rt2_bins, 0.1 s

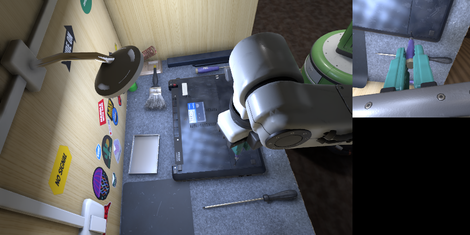R 875 -114 904, 0 0 -100, -90 43 0, 13. Camera 1089 -46 1353, -34 -42 -84, -65 75 -11

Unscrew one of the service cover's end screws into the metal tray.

0 127 129 128 128 129 83 245
